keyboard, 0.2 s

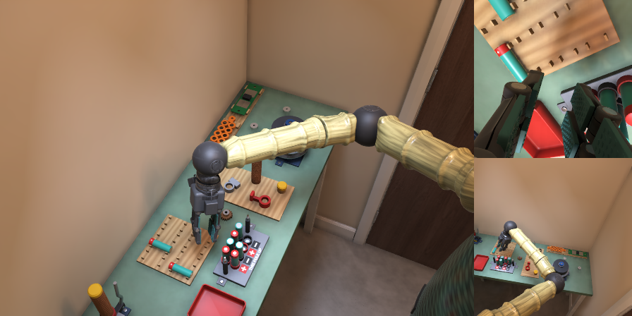R -92 1078 655, -9 93 -35, 95 19 25, 31. Base. Camera 1195, 0 76 65, 100 0 0

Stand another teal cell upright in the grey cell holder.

> a21 f6 s11 i5 q11 j1
